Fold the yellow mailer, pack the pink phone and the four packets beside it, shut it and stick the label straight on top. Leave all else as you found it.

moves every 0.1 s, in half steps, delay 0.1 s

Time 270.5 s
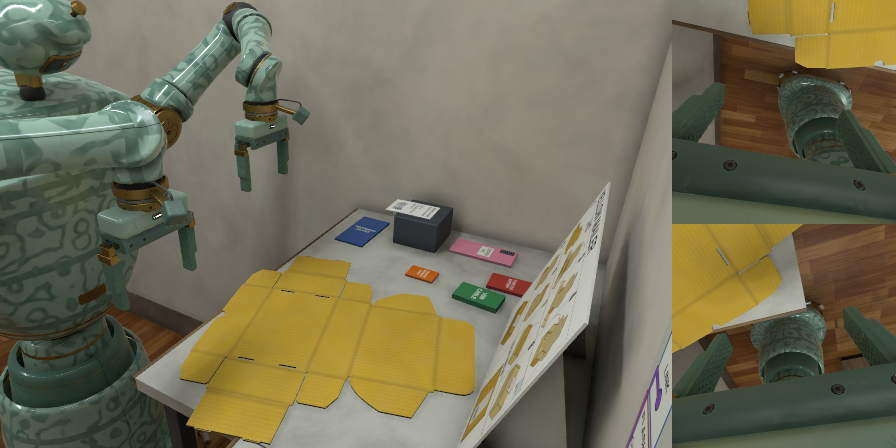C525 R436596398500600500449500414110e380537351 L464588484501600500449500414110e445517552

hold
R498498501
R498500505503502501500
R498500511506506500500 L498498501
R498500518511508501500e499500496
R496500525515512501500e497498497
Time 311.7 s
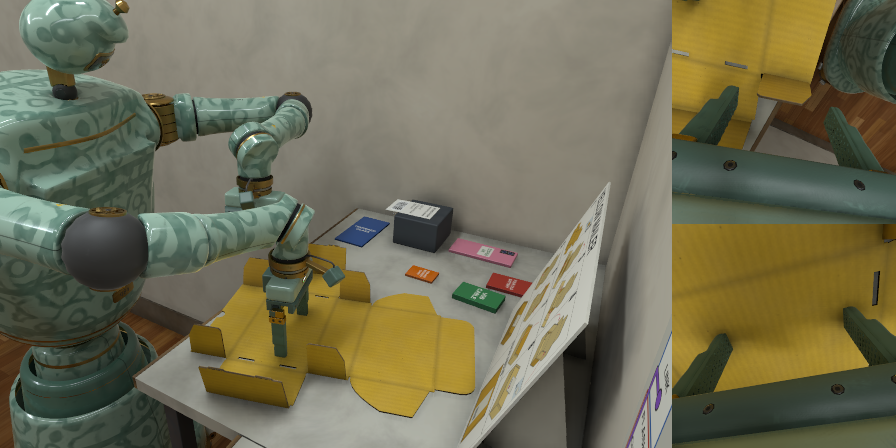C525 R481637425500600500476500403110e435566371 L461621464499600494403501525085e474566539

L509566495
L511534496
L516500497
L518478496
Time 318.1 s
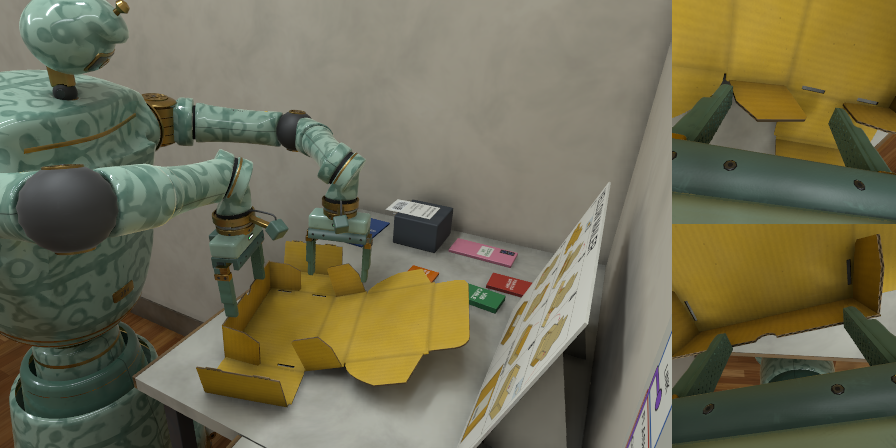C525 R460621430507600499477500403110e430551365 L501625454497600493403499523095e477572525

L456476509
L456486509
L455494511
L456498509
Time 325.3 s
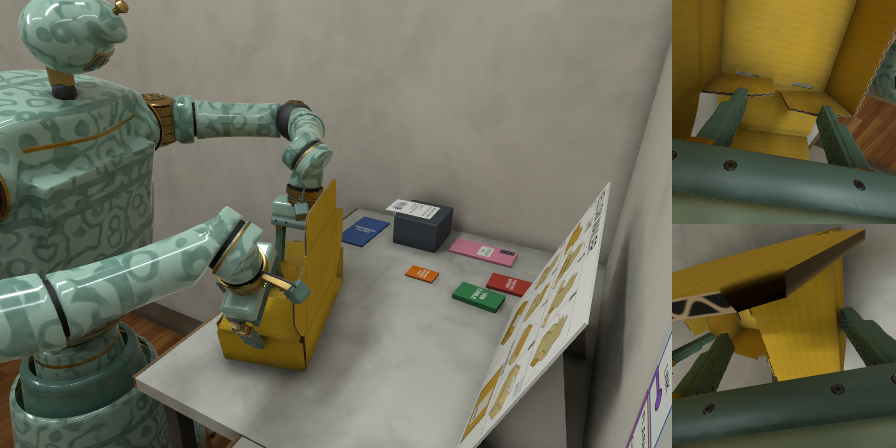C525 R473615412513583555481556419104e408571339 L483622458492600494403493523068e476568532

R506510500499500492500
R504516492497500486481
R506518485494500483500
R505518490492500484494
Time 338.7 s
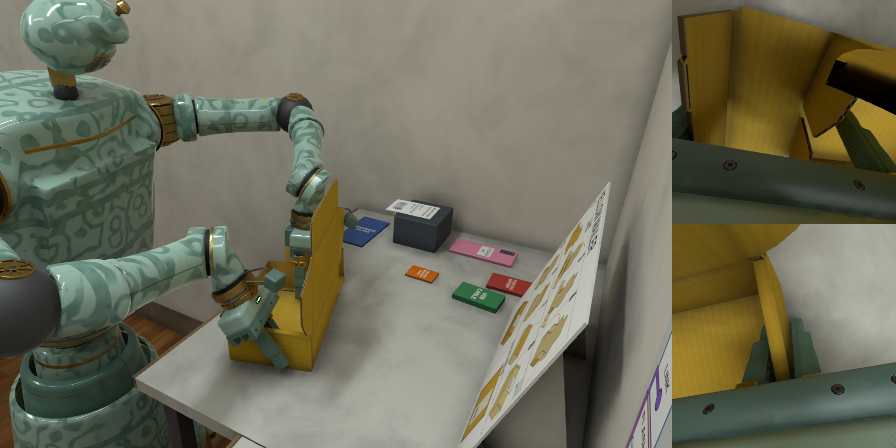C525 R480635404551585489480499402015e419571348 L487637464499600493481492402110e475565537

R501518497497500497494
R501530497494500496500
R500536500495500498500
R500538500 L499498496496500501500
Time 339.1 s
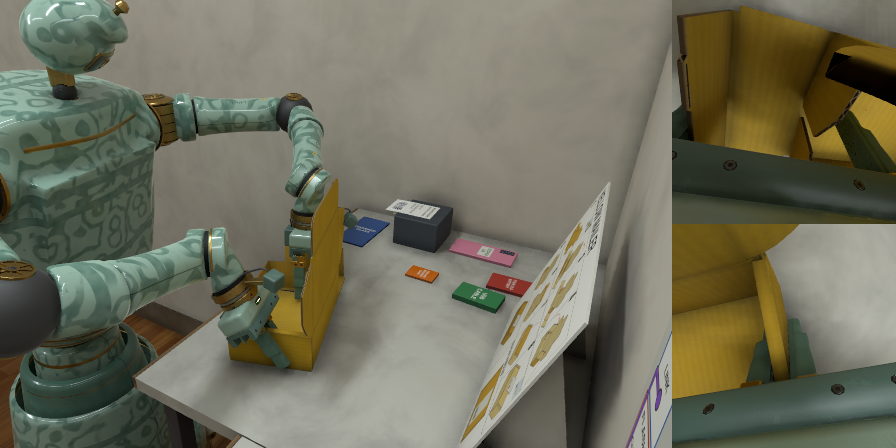C525 R480635404552584488480498402010e419571348 L486637464499600492481492402110e475565537

R500538500 L502480493492500503500
L505460490487500505500
R499536498496502495497 L504444482482500504500
L504442480482500502500
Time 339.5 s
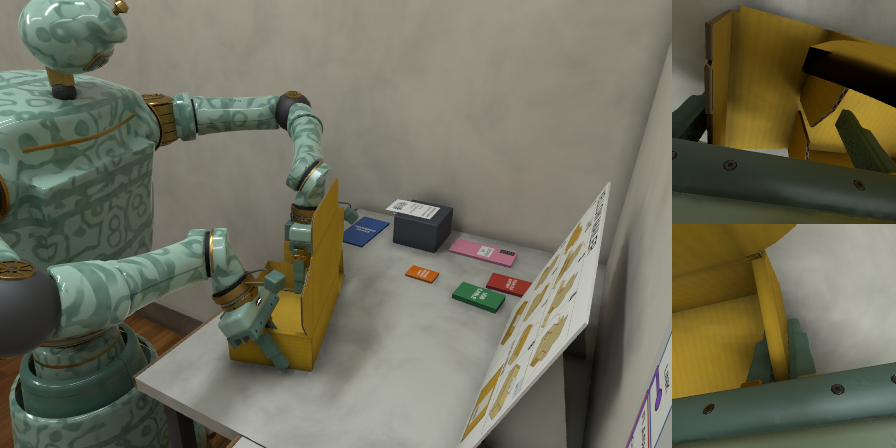C525 R480636404551585488480498402010e419571348 L486633464497599488481488403110e474564539

L506472498486500503500
L509510520490502501500
L507540521496502501500
L502550506
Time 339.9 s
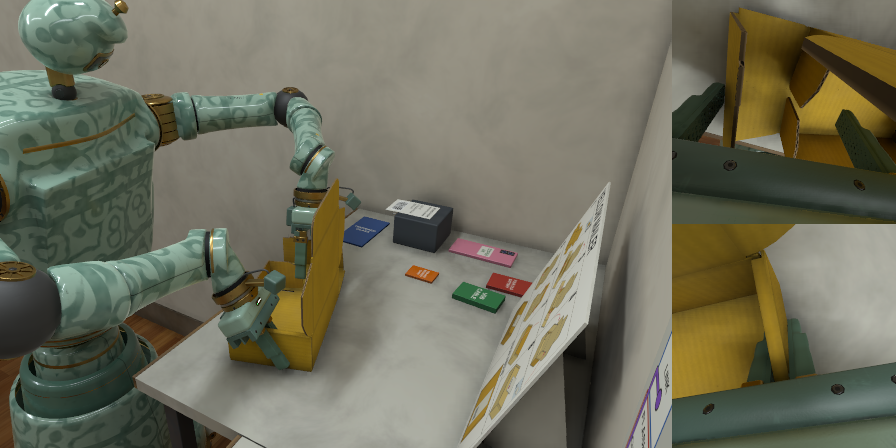C525 R480636404551585488480499402009e419571348 L487628464496598479481478404110e473564545

L501530491494500500500
L501496483482500502500
L499466484474500505500
R502536499 L498450482471500508500
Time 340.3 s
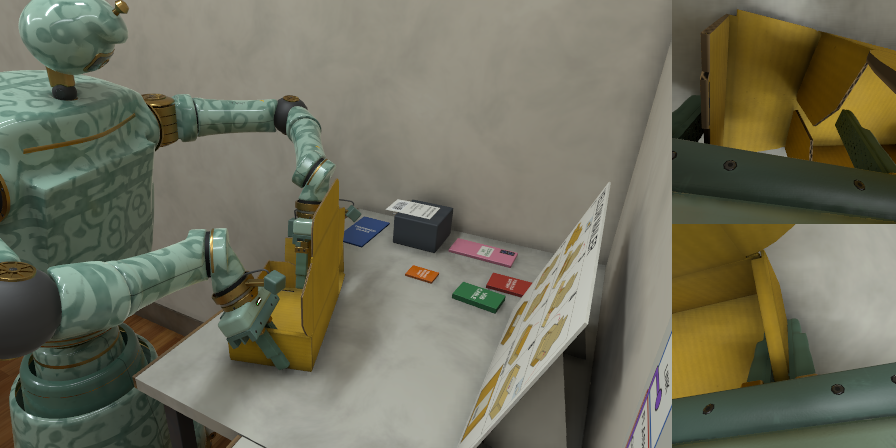C525 R480636404551585488480499402009e419571348 L487633463495596473481473406110e472569547

L497444473469500508500
L495444468471500508500
L493452460479500505500
L493462456484500503500
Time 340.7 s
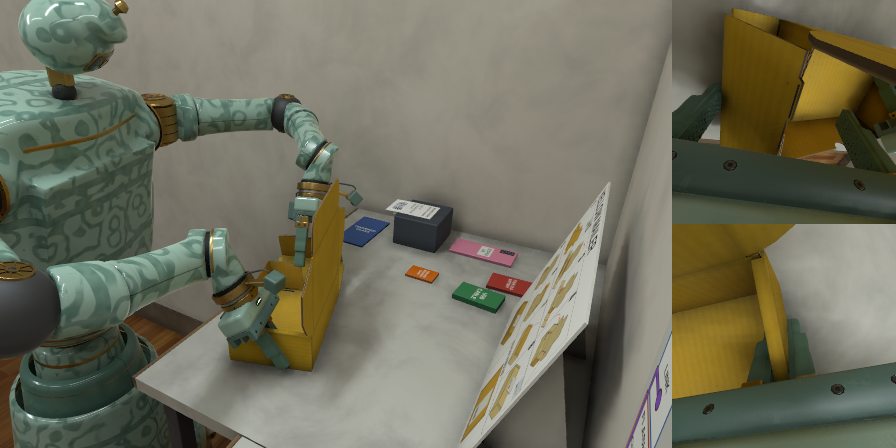C525 R480636404551585488480499402009e419571348 L486622459491588454483453414110e469569553

L495474460486500503500
L498484469486500503493
L499494479
L501502485496500499476
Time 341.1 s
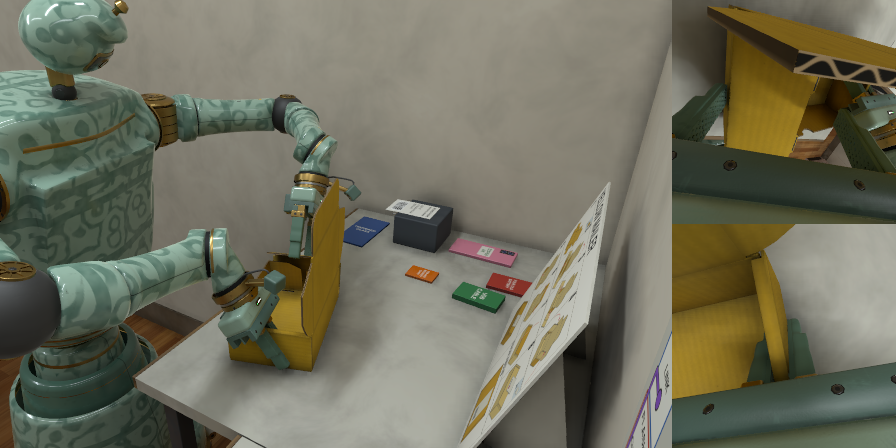C525 R480636404551585488480499402009e419571348 L484616451489583445483444419103e470569551

L506510498497500492500
L508512504495500487480
L511520509499498484500
L511518502501500483494
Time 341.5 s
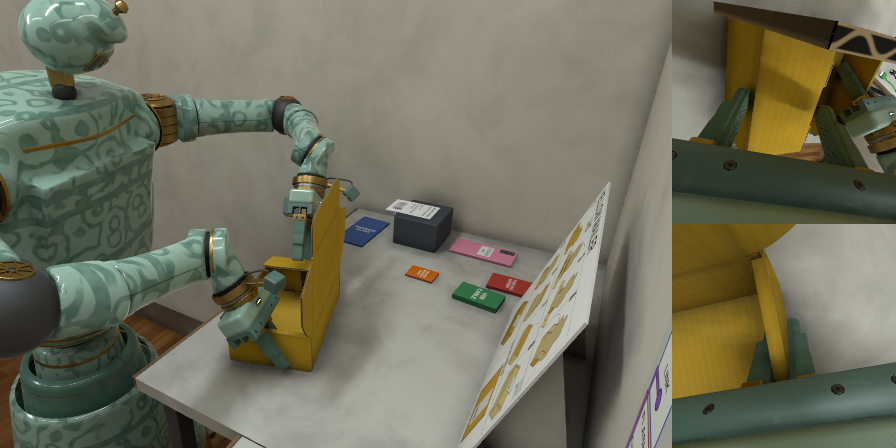C525 R480636404551585488480499402009e419571348 L485617452494583444481444419062e469570552

L509514501501500489500
L506510498500500494500
L508512497509498490500
L509518497521494482496
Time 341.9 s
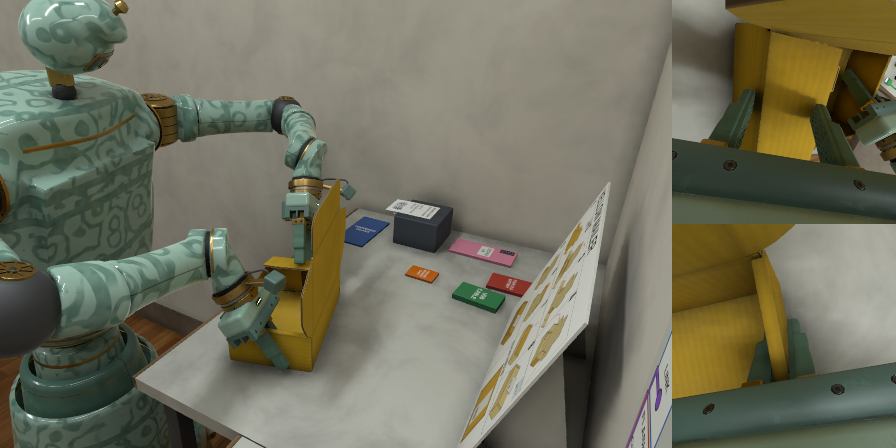C525 R480636404551585488479499402009e419571348 L486619453502583445476447419056e469570553

L511520494528492478500
L510522492528492478500
L513524494526492478500
L513526495524492477495
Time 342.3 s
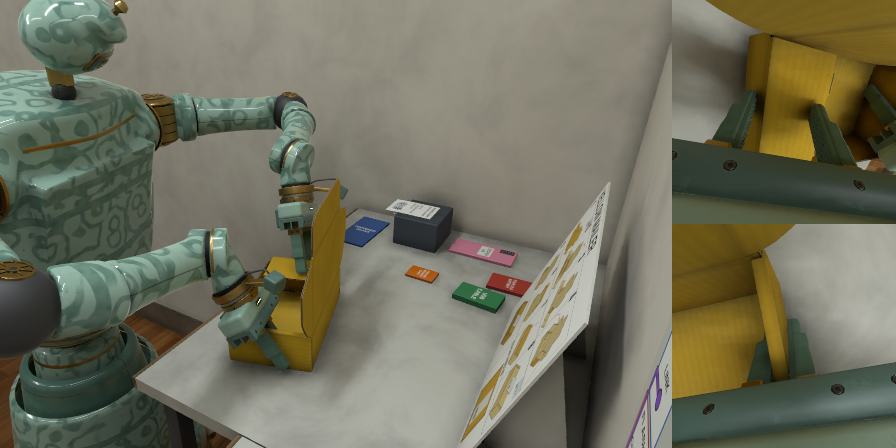C525 R480636404551585488479499402009e419571348 L487622452517591462473467409052e473566544

L514526497524490477500
L515528495524490477495e514482436
L518528498521490476500
L520534497517490475490
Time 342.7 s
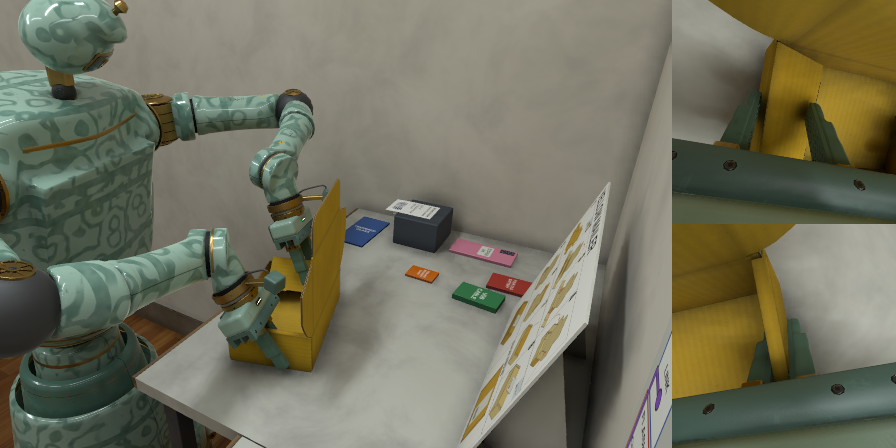C525 R480636404551585488479499402009e419571348 L489627452535592482477490403044e476562533

L520532502513490477490
L517530501509492478490
L515524506506494485500
L513526506502496493490
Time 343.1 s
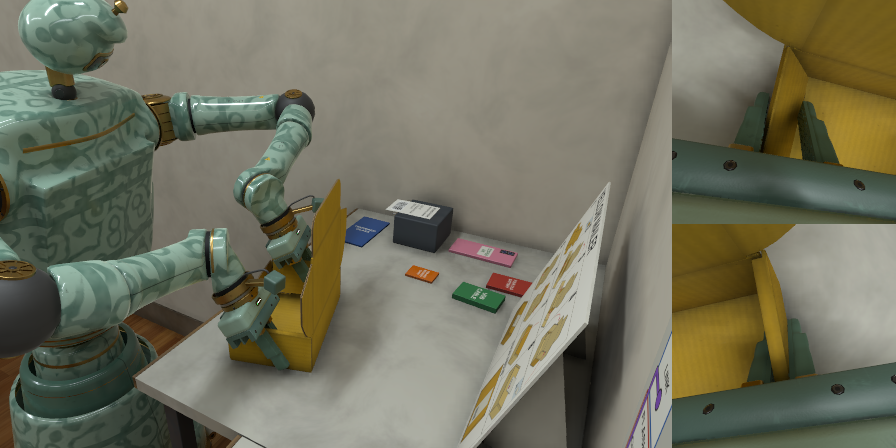C525 R480636404551585488479498402009e419571348 L493630454552585495483505402029e477561524

L511522507499498496490
L511518507499498498490
L509522508500498500500
L508526506500500500500
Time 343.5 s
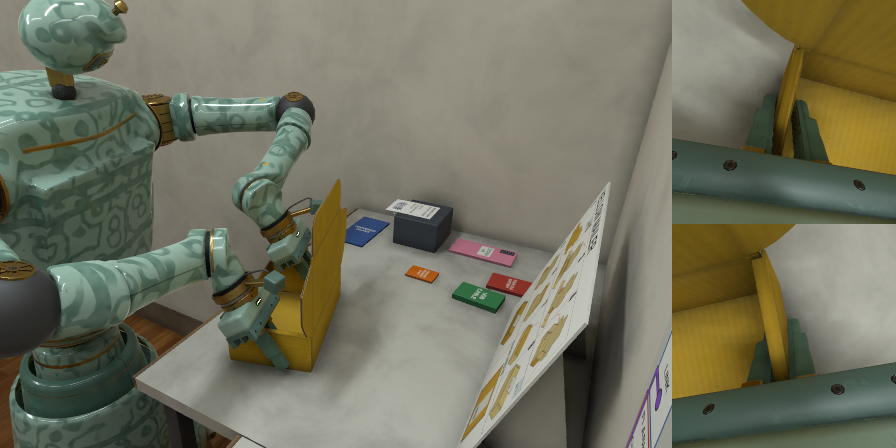C525 R480636404551585488479499402009e419571348 L494632456554584493482503402016e477563526

L506532504
L506530504502498499486
L506524504
hold
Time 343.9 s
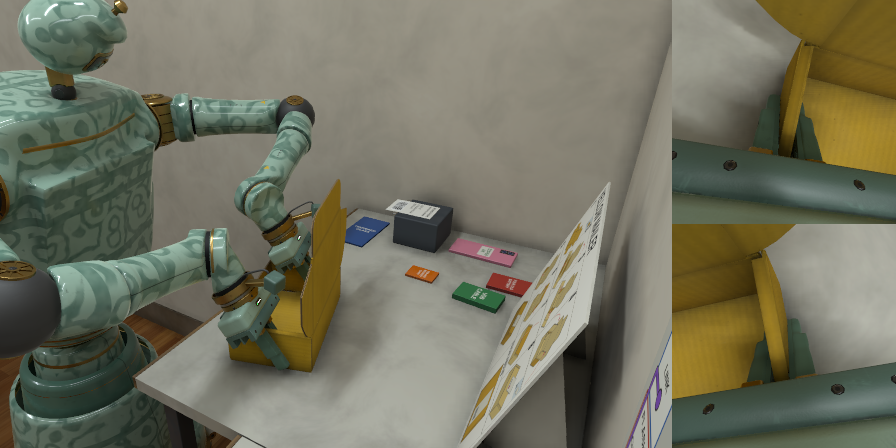C525 R480636404551585488479499402009e419571348 L494635456554584490480501402009e477565528

hold
L506528504504494499497
L506532504
hold
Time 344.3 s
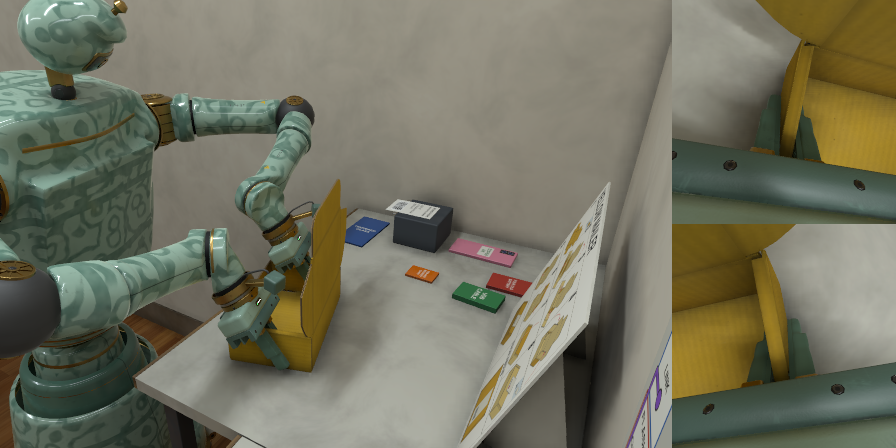C525 R480636404551585488479499402009e419571348 L494635456554584490480501402008e477565528

L506532504504494501508
hold
L506528504504496499508
hold
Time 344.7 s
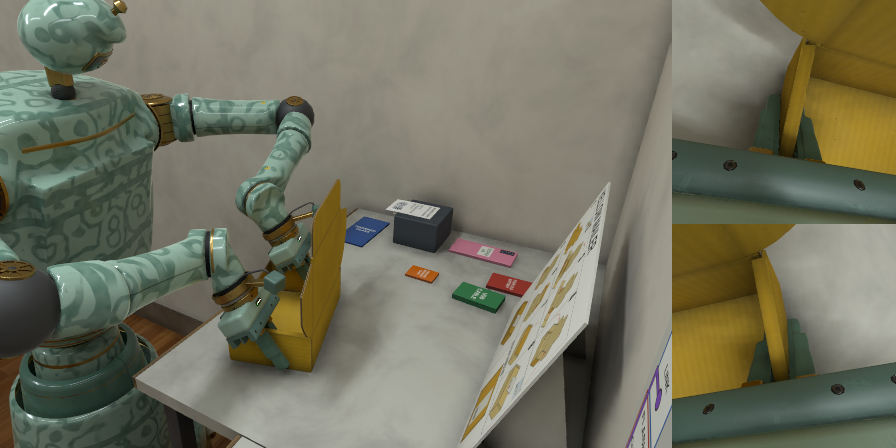C525 R480636404551585488479499402009e420571348 L494635456553584490480501402009e477566528

L506526504503496497500
L508524504
hold
R503532501 L508522504
R502518499 L506512504
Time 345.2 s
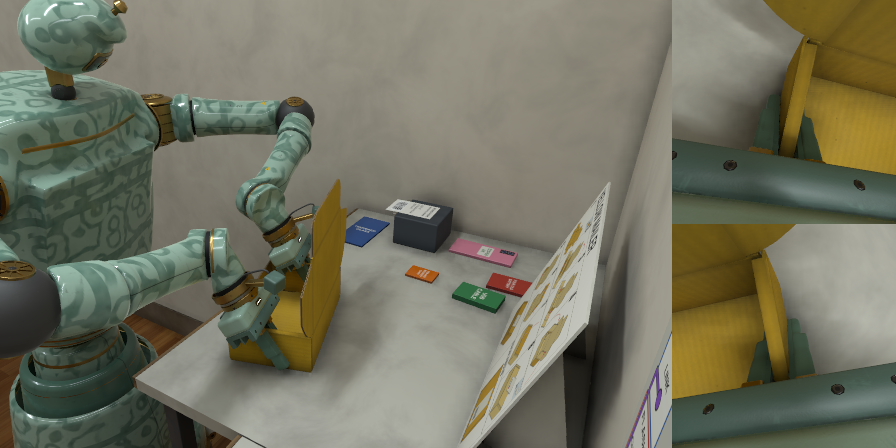C525 R480636404551585488479499402009e420571348 L494636456553584491481501402010e477566528

R502502499496498495521 L506500504503496497520
R501496497 L506496504
R500488500 L503488503
R492454501497498492500 L487448505501502497500
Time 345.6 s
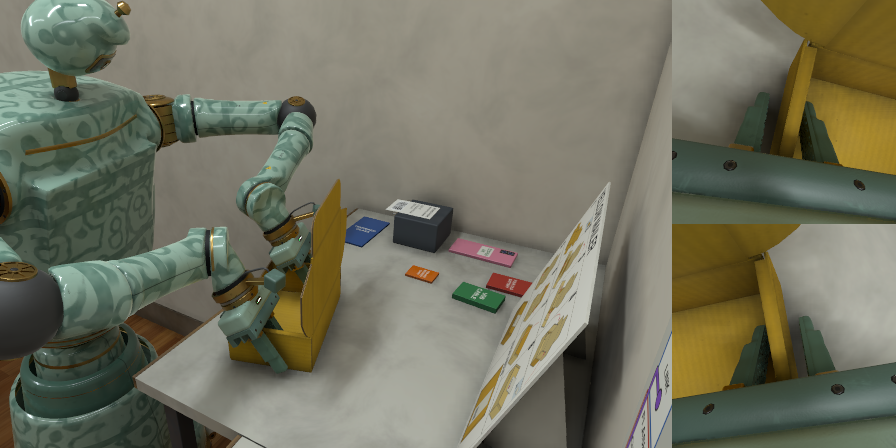C525 R480635404551585488480498402030e419571348 L494635456553584492482502402030e477565528

R484414501 L471404508500508500508
R474398498499496498500e482430483 L465392520501518508500
R472408486501496504507 L470408536505530515515
R472440450 L479442556510546522500
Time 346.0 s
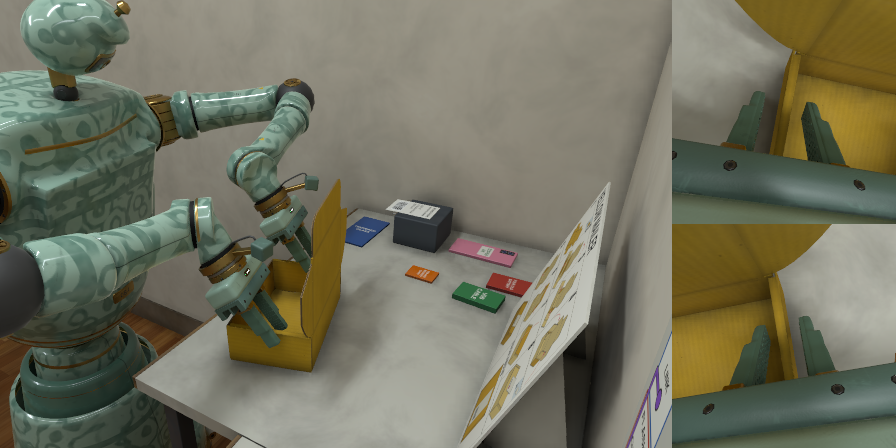C525 R477620404555583488482498402030e417561345 L489618458551585488475502403038e475554534

R473470414500500500503 L484472571513560527515
R471494398499504496500 L489490578517564526500
R475504403499506496500 L494498580520566521514
R485504437 L499504583522566520500
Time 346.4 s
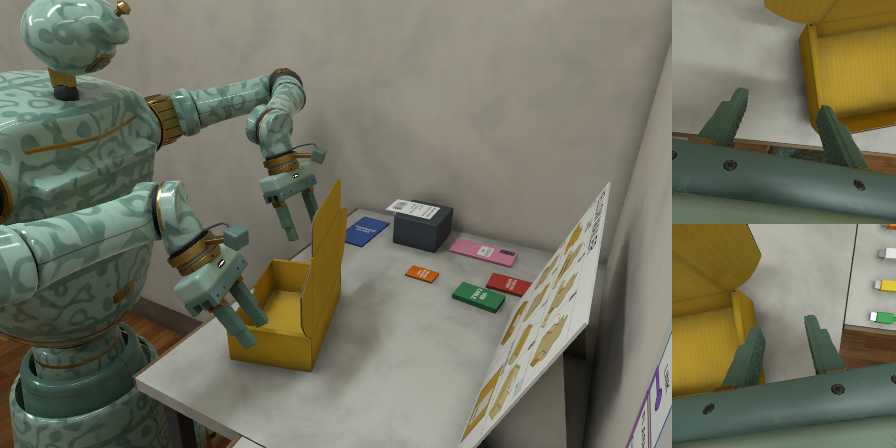C525 R471611388555583488481498402040e401558334 L485610472529594481439503421068e467554555

R494502477 L504506585523568518509
L515508586522568514500
L525510586522568509509
L538514586521570506500
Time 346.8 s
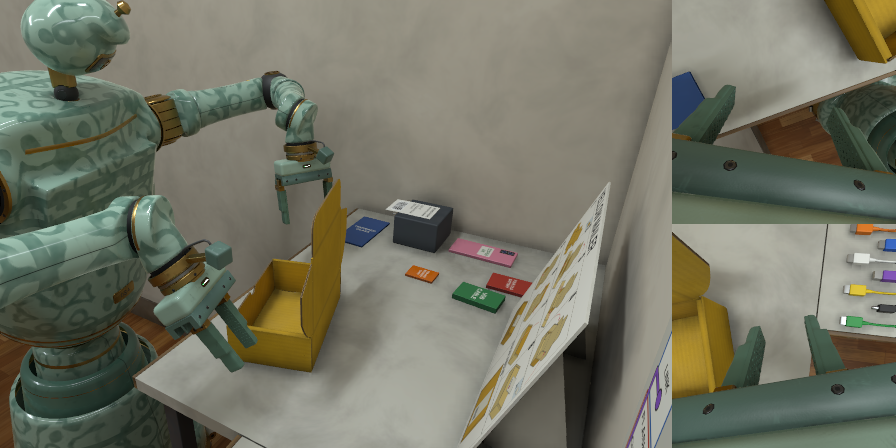C525 R469611380555582487480498402040e394560330 L486611490508599487408502461091e460557566

L552520584518570504500
L568532582515570501500
L579544577512568498500
L585554568508564499500e506524494
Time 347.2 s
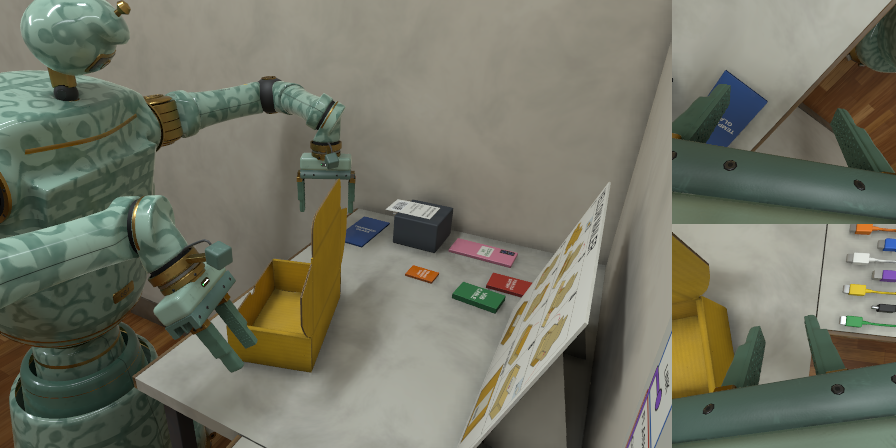C525 R469612380555582487480498402040e394560330 L497615508501600498401501513100e457561570

L583556558506556498500
L554536534503534497500
L520514514
hold
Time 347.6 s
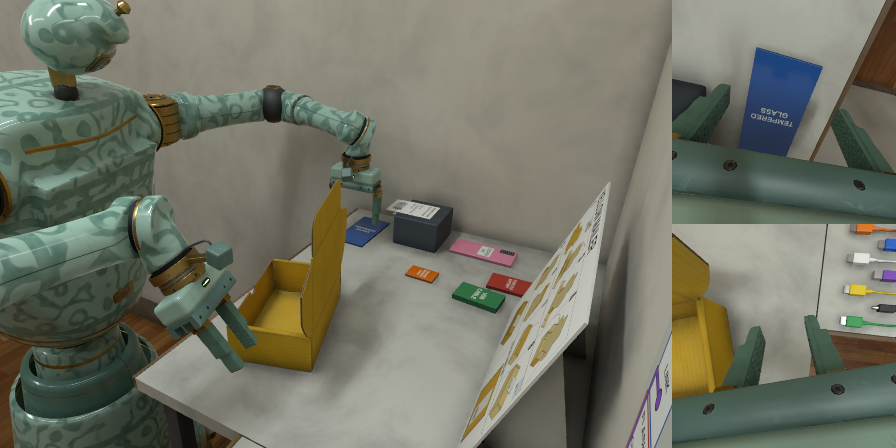C525 R469612380555582487480498402040e394560330 L513625520501600501413500550100e459566568

hold
L500502500500500500500
hold
hold
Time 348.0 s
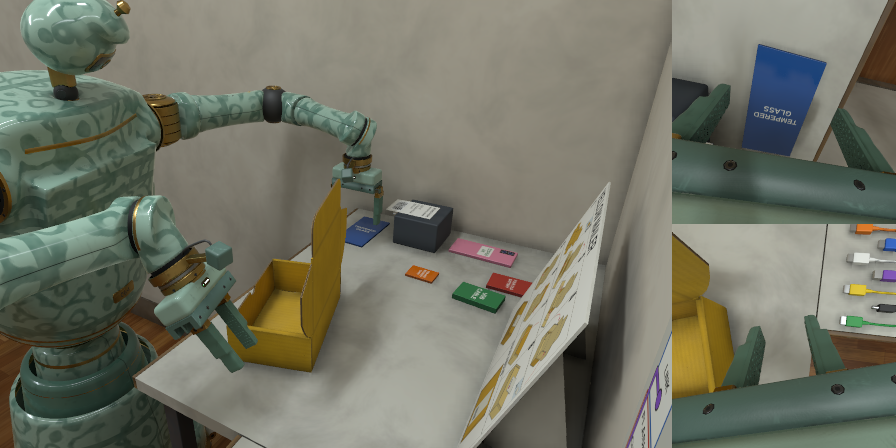C525 R469612380555582487480498402040e394560330 L513625520501600502414500550100e459566568

R496498499
hold
hold
hold
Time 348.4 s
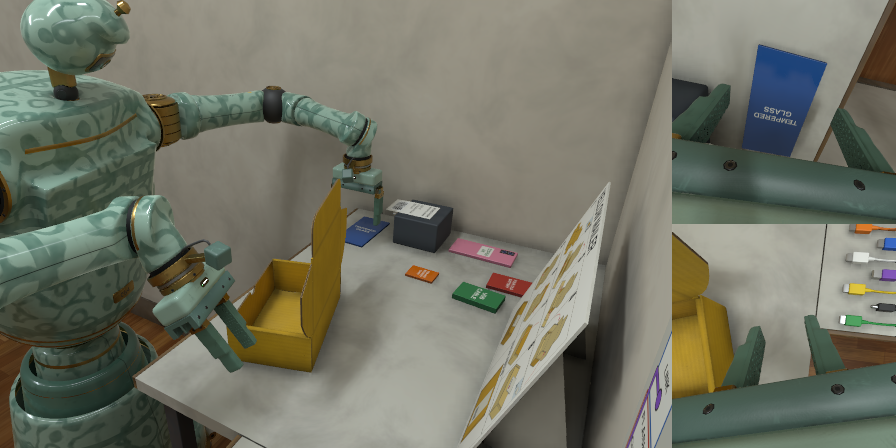C525 R469611380555582487480498402040e393560330 L513626520501600502414500550100e459566568

L496530495498504501500
L492558490497506503500
L496554493497504503500
L499532498498502501500
